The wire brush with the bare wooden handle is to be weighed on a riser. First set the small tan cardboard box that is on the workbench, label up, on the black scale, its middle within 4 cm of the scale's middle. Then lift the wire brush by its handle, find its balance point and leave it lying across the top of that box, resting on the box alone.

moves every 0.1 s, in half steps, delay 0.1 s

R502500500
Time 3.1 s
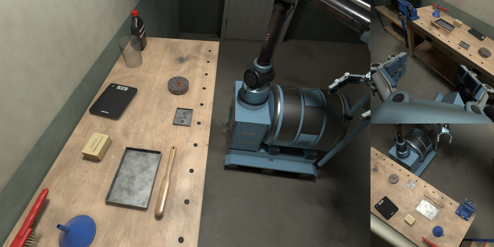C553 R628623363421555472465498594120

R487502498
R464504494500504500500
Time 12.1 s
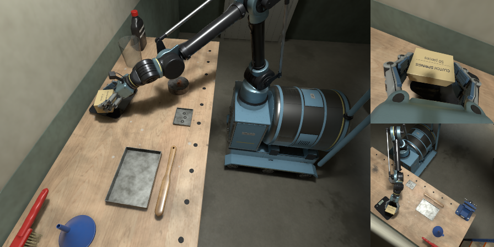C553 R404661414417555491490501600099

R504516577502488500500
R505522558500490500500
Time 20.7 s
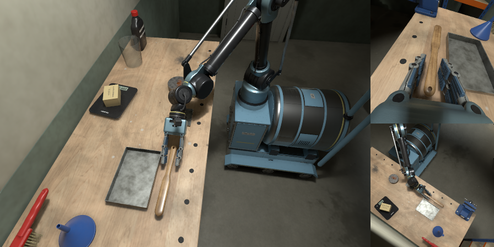C553 R480675340487555417401500516040

R502498500
hold
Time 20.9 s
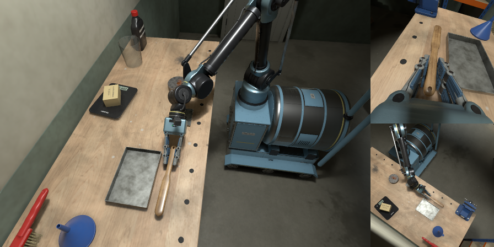C553 R480675340487555417401501516020

hold
hold
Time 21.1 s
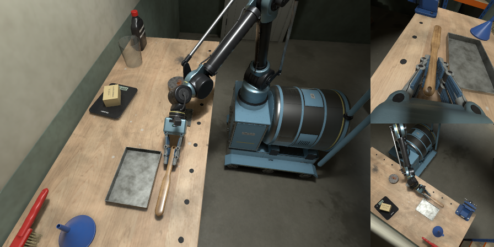C553 R480675340487555417401501516020

hold
hold
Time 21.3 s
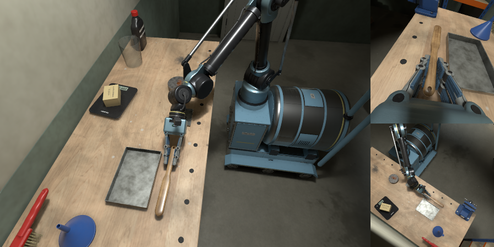C553 R480675340487555417401501516020

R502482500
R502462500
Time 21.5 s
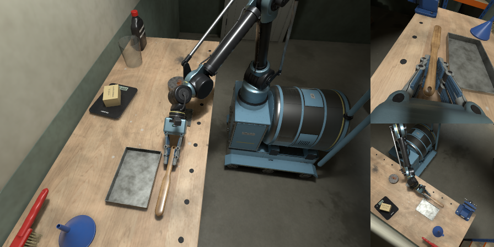C553 R480674340487555417401501516020

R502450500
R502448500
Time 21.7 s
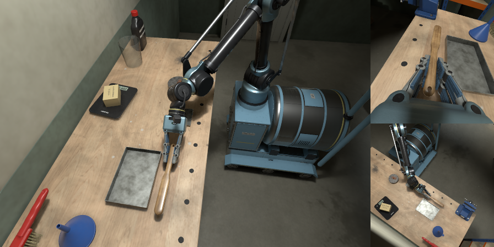C553 R480669340487555418401501516021

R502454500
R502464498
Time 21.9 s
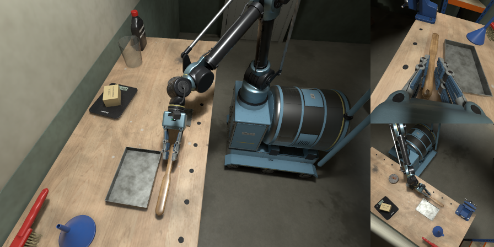C553 R480664340487555417401501516021

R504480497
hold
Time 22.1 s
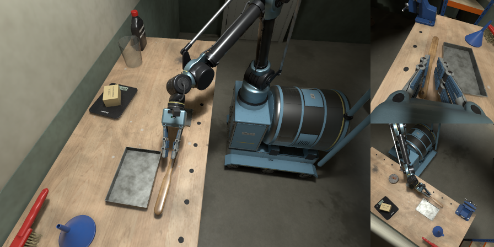C553 R480662340487555417401501516004

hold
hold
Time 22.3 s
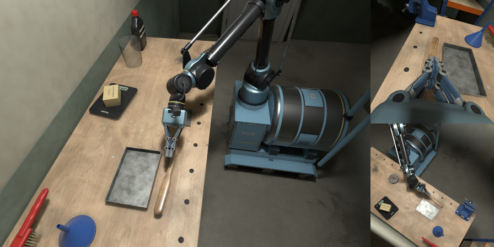C553 R480662340487555417401501516000

hold
R507498503500504500540
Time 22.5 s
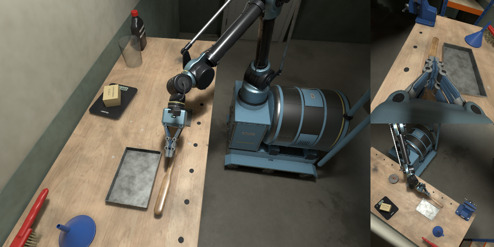C553 R480662340487555417401501516000

R511500504500506502540
R511506504500506502540
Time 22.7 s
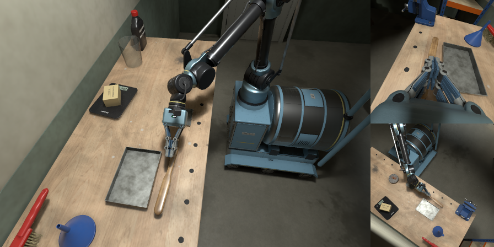C553 R481662341485555418402500518020

R509514502502506500524
R507522503
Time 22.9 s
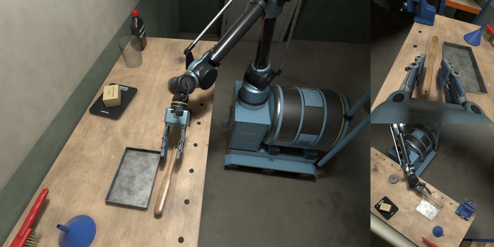C553 R482663341483555418402500520044

R504526501500502500500
R502530500
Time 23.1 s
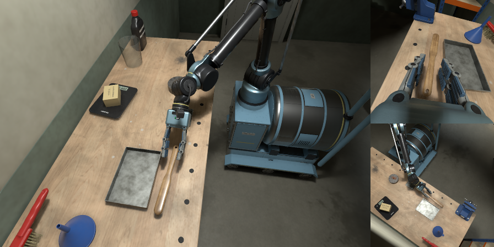C553 R482666341483555418402500521044

R502532500
R502530500
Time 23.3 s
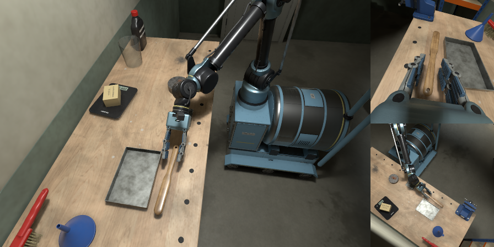C553 R482670341483555418402500521044

R504524499
R504518499
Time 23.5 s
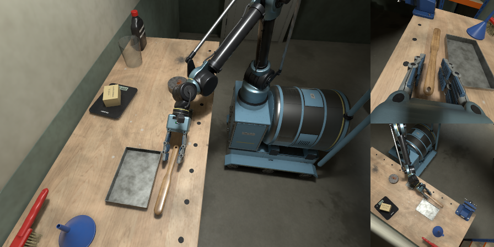C553 R483674341483555418402500521044

R502512500
hold
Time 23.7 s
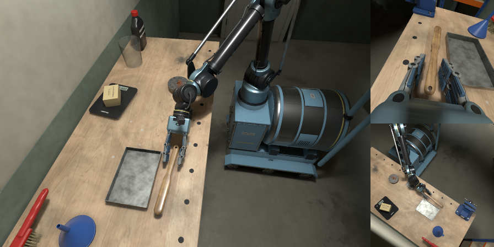C553 R482675341483555418402500521044

hold
hold
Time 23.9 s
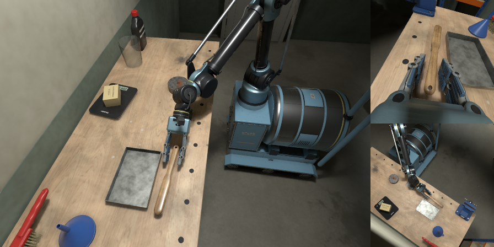C553 R482675341483555418402500521044

R502498500500500502460
R502498500500500502460
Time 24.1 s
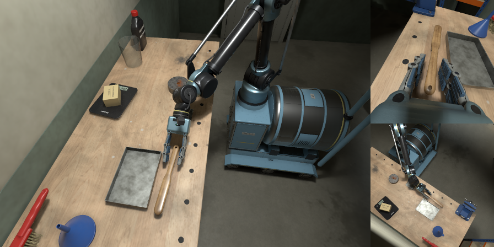C553 R482675341482555418402500521043

R502498498500500500460
R502498498500500500473
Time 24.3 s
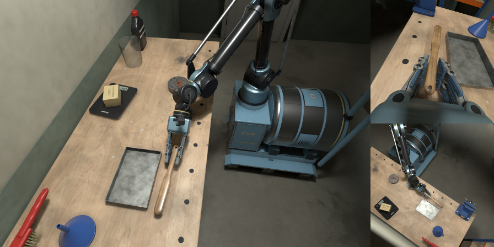C553 R482675341482555418402500521020

hold
hold
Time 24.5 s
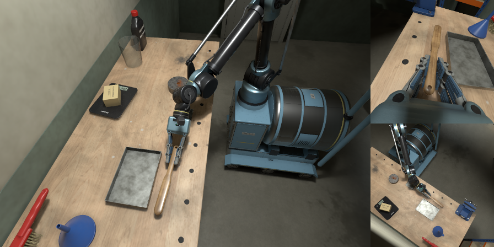C553 R482675341482555418402500521020

hold
hold
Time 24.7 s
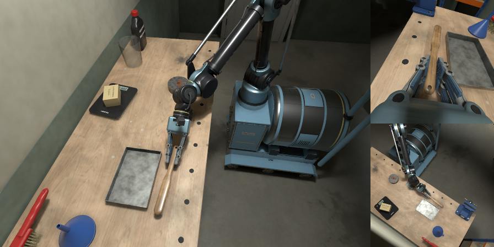C553 R482675341482555418402500521020

R502482500
R502464500
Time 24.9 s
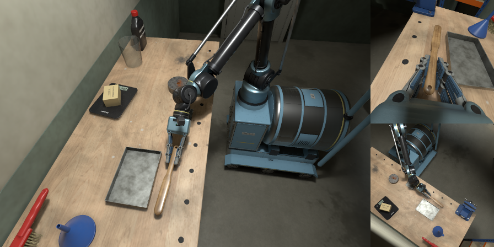C553 R482674341482555418402500521020

R504450499
R504448499
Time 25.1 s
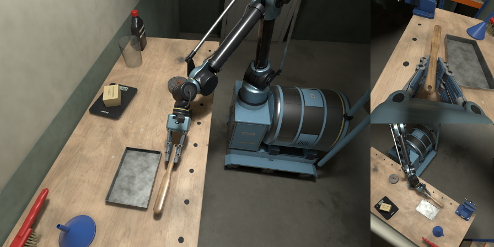C553 R482669341482556419402500521020

R502454500
R502464500
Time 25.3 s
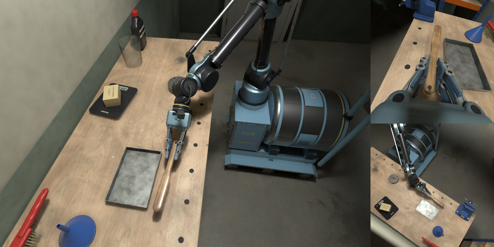C553 R482664341482556419402500521020

R502478500
hold
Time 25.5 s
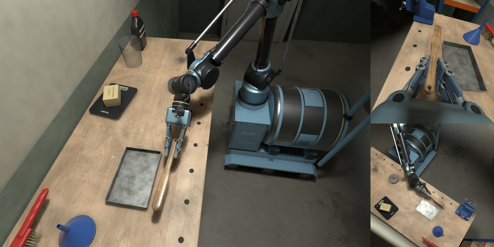C553 R482661341482555419402500521020

hold
hold
R500474502
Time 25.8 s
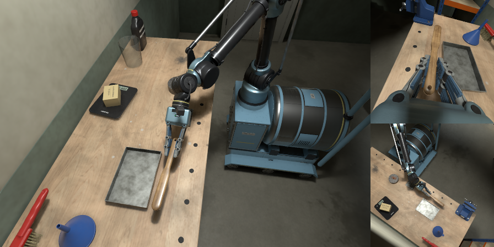C553 R482661341482555419402500521020

R496450511498504500500
R482440536498510500500
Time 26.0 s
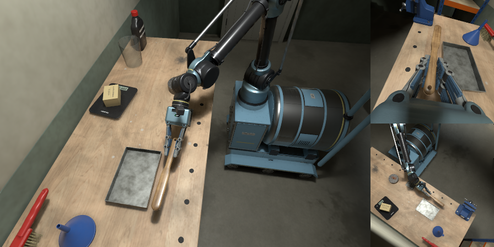C553 R482658342482555419402500521020

R466444561498514500500
R456460581498520500500
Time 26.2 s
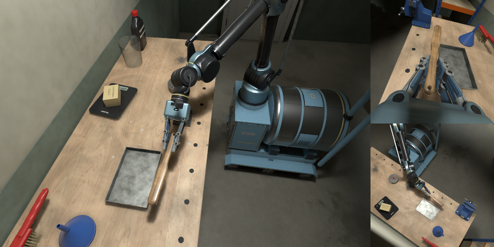C553 R479652347479555419403500526020

R449478591498522500500
R448490595500522500500
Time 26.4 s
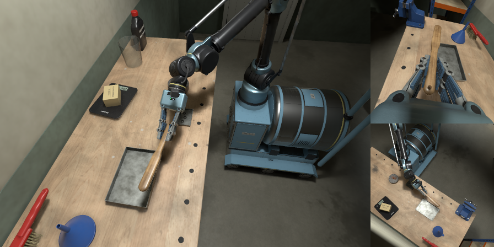C553 R474648356473555421406500533020

R447496597500524500500
R447498597500524502500
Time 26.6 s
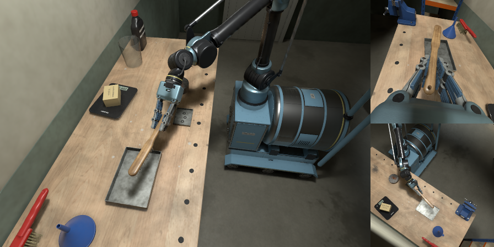C553 R466648369465555424409501542020

R447498597500524502500
R447498597500524502500
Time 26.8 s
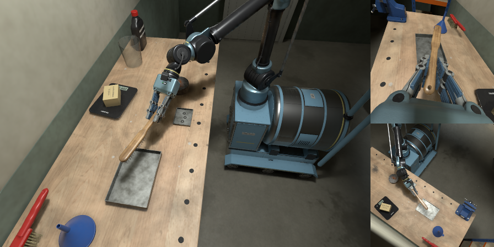C553 R462648377460555427412500548020

R447498597500524500500
R447498597498524500500
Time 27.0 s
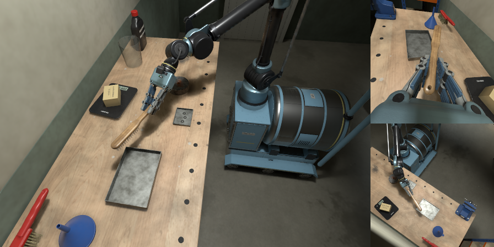C553 R454648390452555431418501557020

R447498597500524502500
R447498597500524502500
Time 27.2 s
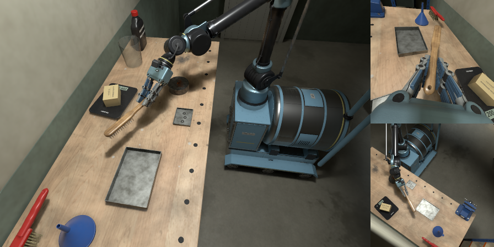C553 R450648398448555434422501562020

R445498598500524500500
R445498598500524500500
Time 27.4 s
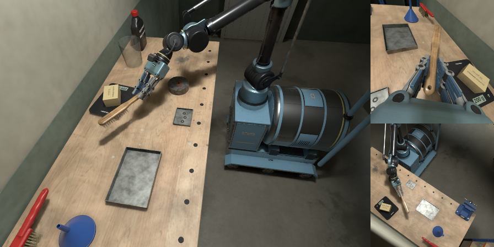C553 R443648409443555439428501569020

R447498597500524502500
R450502594500524502500
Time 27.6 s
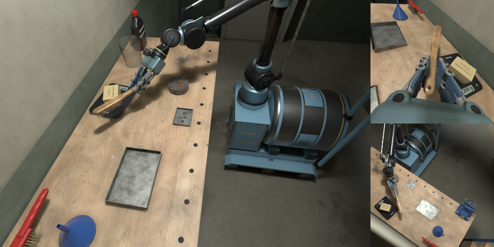C553 R437648420438555444434501575020

R453510588500524502500
R460518572500520502500
